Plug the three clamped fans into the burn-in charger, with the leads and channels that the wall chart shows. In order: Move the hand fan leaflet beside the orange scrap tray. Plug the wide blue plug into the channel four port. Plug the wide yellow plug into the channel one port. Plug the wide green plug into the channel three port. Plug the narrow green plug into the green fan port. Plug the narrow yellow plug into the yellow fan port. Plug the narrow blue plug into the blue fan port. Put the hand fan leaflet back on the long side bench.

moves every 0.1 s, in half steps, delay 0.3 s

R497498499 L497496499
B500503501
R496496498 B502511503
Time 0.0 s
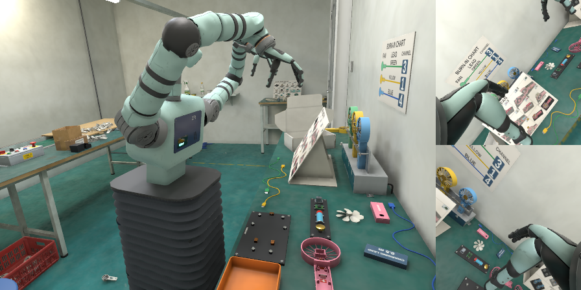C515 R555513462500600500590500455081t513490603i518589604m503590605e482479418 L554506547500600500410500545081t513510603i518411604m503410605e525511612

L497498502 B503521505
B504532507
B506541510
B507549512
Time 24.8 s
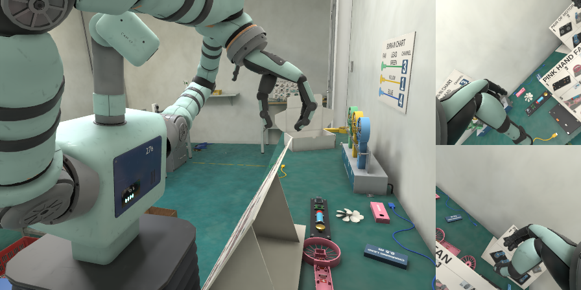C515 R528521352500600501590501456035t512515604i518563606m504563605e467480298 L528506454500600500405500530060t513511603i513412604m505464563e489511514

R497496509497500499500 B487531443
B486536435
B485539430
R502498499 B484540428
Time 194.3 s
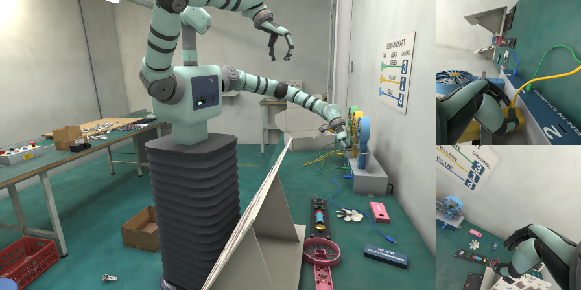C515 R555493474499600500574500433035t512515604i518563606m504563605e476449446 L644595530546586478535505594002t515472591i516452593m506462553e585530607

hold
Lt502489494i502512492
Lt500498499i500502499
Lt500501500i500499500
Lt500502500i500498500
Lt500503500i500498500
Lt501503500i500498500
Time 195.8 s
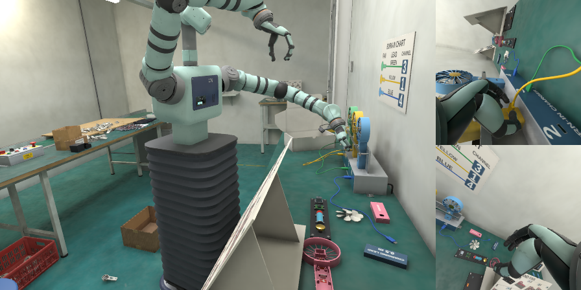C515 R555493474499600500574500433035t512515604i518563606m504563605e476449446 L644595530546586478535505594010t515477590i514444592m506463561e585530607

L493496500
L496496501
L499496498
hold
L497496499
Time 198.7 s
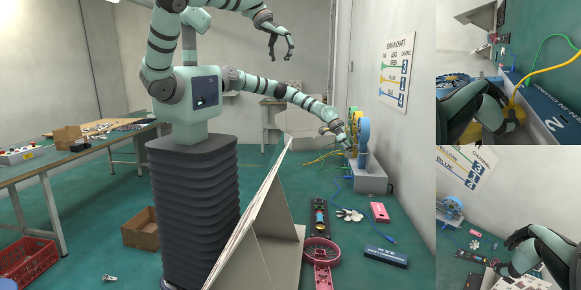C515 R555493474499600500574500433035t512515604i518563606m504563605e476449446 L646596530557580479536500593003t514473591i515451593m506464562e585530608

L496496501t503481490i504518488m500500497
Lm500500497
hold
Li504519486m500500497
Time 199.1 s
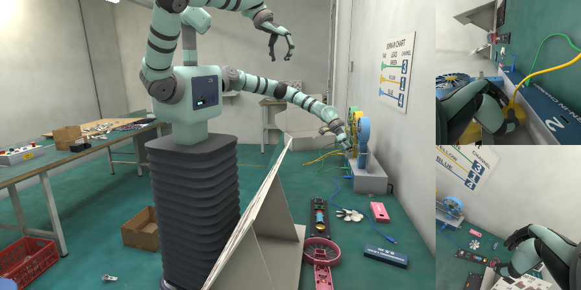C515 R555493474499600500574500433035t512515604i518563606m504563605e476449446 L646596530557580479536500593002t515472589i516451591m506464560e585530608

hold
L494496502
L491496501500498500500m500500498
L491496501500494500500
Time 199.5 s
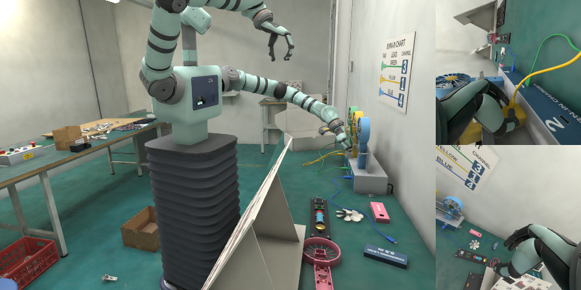C515 R555493474499600500574500433035t512515604i518563606m504563605e476449446 L646596530557580479536500593002t515472590i515451592m506463556e585530608

L489496502500498500500
L492496503500510500500m500499499
L492496503500512500500
L491496501500500500500
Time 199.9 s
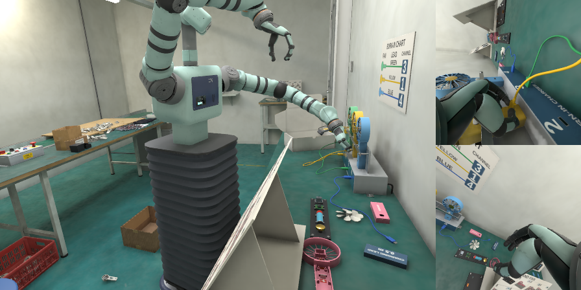C515 R555493474499600500574500433035t512515604i518563606m504563605e476449446 L645596530557580480533500594002t515472590i516452592m506463554e585529610

L490496500500494500500
L490494500
L491494501
hold
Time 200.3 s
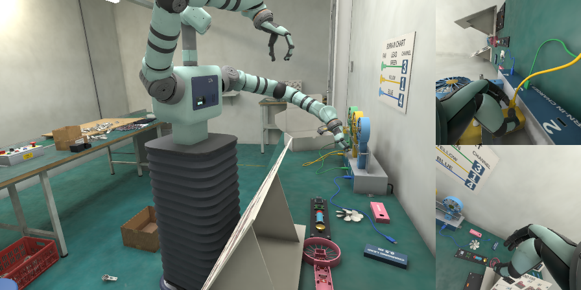C515 R555493474499600500574500433035t512515604i518563606m504563605e476449446 L644596531556580478537500593002t515472590i516452592m506463553e584530610

hold
hold
hold
hold
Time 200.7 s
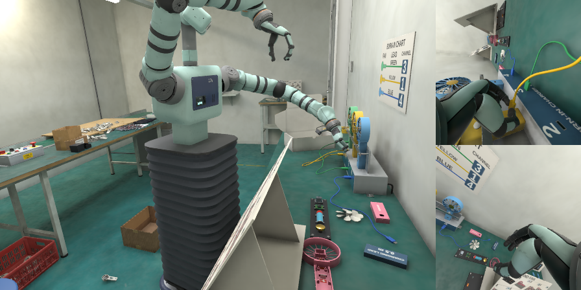C515 R555493474499600500574500433035t512515604i518563606m504563605e476449446 L642596531557580478536500593002t515472590i516452592m506463553e584529611

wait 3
L501496502502502503500
L503496505507504507500
L505494507508504509500
L503494505508504509500
L499494503506504505500
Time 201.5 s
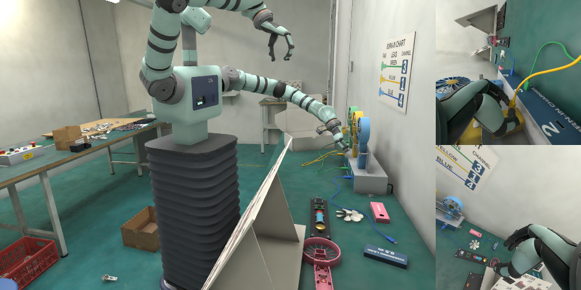C515 R555493474499600500574500433035t512515604i518563606m504563605e476449446 L643596531555581479537499593002t515472590i516452592m506463553e585529611

hold
hold
L497496499
hold
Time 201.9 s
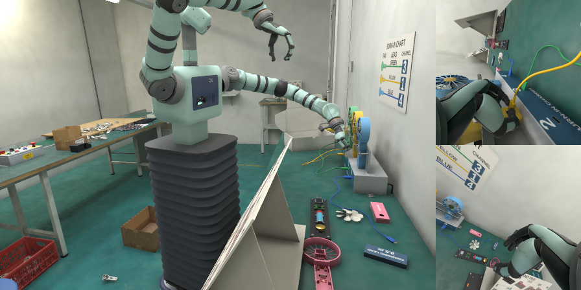C515 R555493474499600500574500433035t512515604i518563606m504563605e476449446 L644595532550585482540497592002t515472590i516452592m506463553e586527608

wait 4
L498496497
L499496491
L499496491
L500496493
L498496494
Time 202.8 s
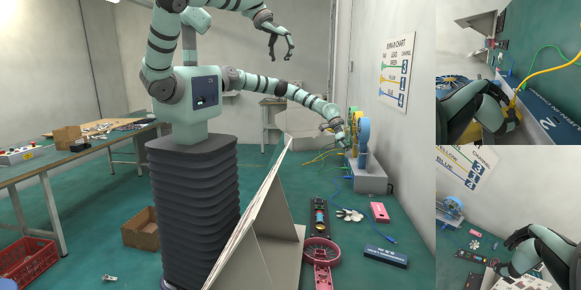C515 R555493474499600500574500433035t512515604i518563606m504563605e476449446 L644595532550585482540497592002t515472590i516452592m506463553e586527608

L497496495
L499496496
L503496498
L503496498
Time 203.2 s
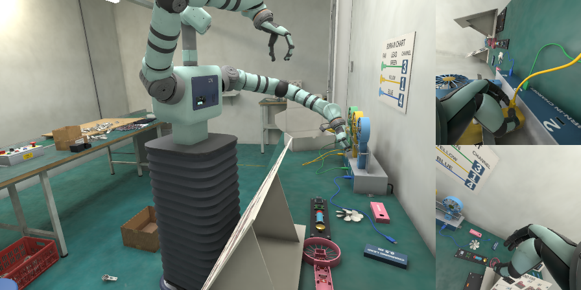C515 R555493474499600500574500433035t512515604i518563606m504563605e476449446 L644595531550585482540497592002t515472590i516452592m506463553e586528606

L505496497
hold
hold
hold
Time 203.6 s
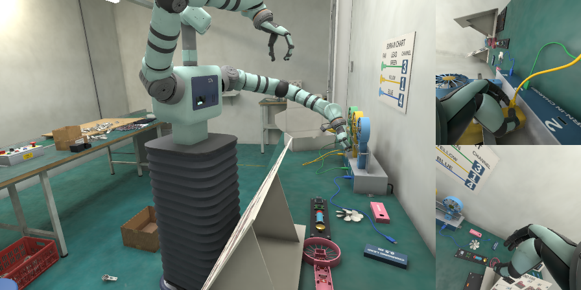C515 R555493474499600500574500433035t512515604i518563606m504563605e476449446 L645595530550585482540497592002t515472590i516452592m506463553e586528605

L504498499500506500500
L506498498500508500500
L507498495500494500500
L505498494500482500500
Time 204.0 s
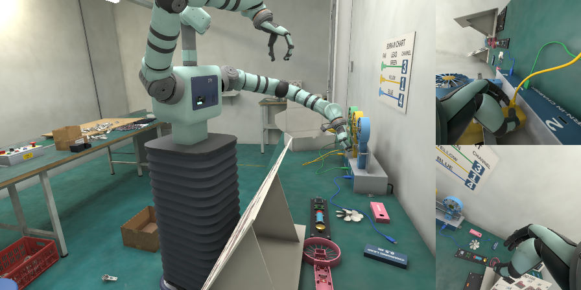C515 R555493474499600500574500433035t512515604i518563606m504563605e476449446 L645595530549585481542497591002t516472590i516452592m506463553e586529604

L505498497500490500500
L506498498500506500500
hold
hold
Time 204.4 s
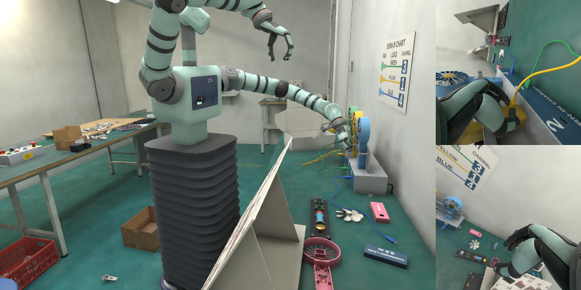C515 R555493474500600500574500433035t512515604i518563606m504563605e476449446 L646595530550585483536497593002t516472590i516452592m506463553e587528604

hold
L508498497
L509498496
L512498497502506499500
L511500498500510500500
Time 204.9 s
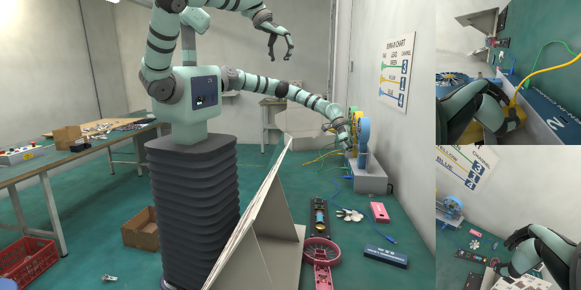C515 R555493474499600500574500433035t512515604i518563606m504563605e476449446 L646595530549585482539497592002t517472590i516452592m506463553e587529603

L509500496499496498500
L509500496499482498500
L508498497500490500500
L509498499500504500500
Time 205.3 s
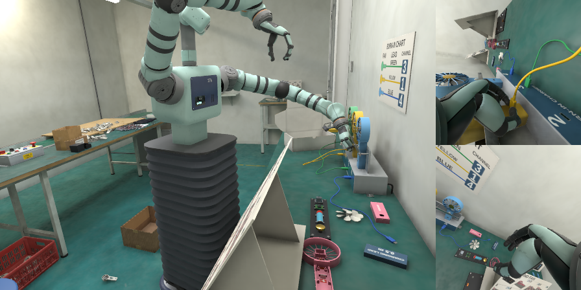C515 R554493474500600500574500433035t512515604i518563606m504563605e476449446 L647595529548585480543497590002t518472590i516452592m506463553e587529602

L509498499500506500500
hold
Lt498482489m500500499
hold
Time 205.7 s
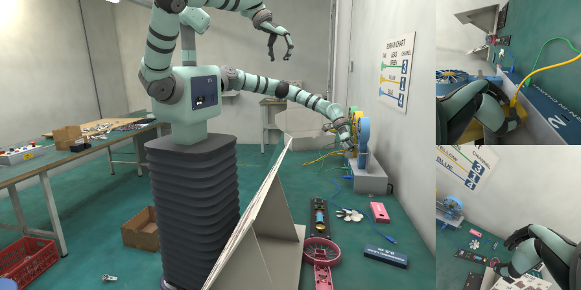C515 R554493474500600500574500433035t512515604i518563606m504563605e476449446 L647595529549585482539497592002t518472590i516452591m505462553e587529602

L506498498
L498498501
L491498504
L485498506
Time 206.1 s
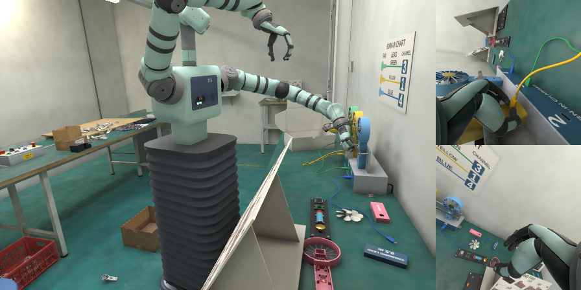C515 R554493474500600500574500433035t512515604i518563606m504563605e476449446 L647595529549585481540497592003t518472590i516452592m505462553e587529602

L478498508
hold
L483494504
L487494502
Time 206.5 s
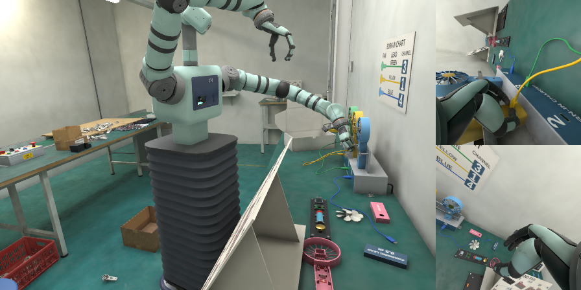C515 R556493473499600500574501433035t512515604i518563606m504563605e476449446 L647596529550585482539497592002t516472591i516452592m505462552e587528604

hold
hold
hold
hold
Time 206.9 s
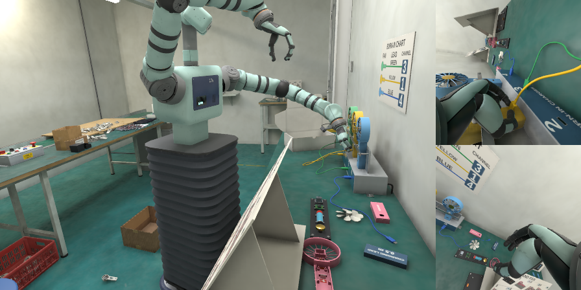C515 R555493474499600500574500433035t512515604i518563606m504563605e476449446 L645596530549585482539497592002t512472591i516452592m505462552e586528606

hold
hold
Lt505481488
hold
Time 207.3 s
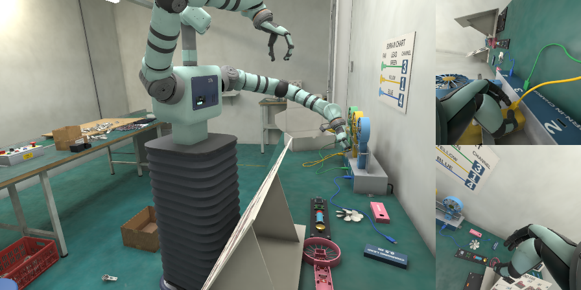C515 R555493474499600500574500433035t512515604i518563606m504563605e476449446 L644596530549585482539497592002t512472591i516453592m505462552e586528606

hold
hold
L482496505498500504500
L462494512498502508500
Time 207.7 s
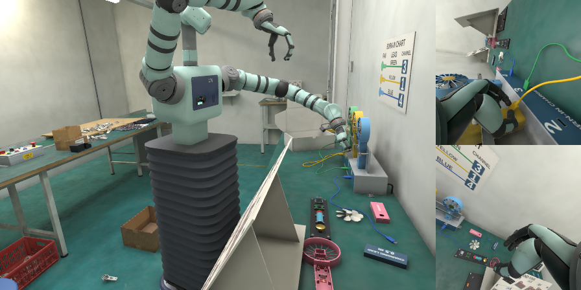C515 R555493474499600500574500433035t512515604i518563606m504563605e476449446 L644596530549585482539497592002t513473591i516453592m505462552e586528606

L444492517502504513500
L429494517507508517500
L422500507510522518500
L422508496509536516500
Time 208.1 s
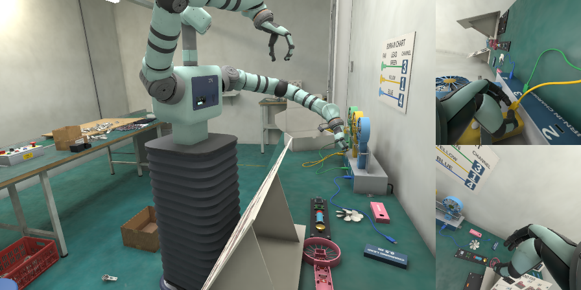C515 R555493474499600500574500433035t512515604i518563606m504563605e476449446 L641595531547586481540499592002t513473591i516453592m505462552e586527609

L425514486510546515500
L426518481511554516500
L426518478513556515500
L426520478515556511500t504480487i503516488
